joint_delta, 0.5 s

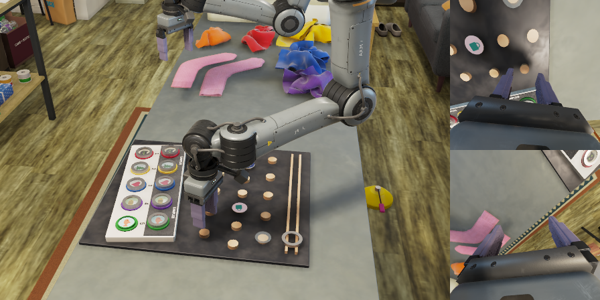R joints 15 4 -16 99 19 -114 31, 490 -188 238, 0 0 -100, 57 82 0, 94. L joints -12 -7 35 103 -47 -89 -7, 303 374 73, 0 0 -100, 32 95 0, 47. Torso joints 713. Base. Camera 120 1257 859, 13 -82 -56, -99 -15 -1

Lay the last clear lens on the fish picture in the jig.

R500501499501500499501500 L356460573587340596439500 T499 B500500500
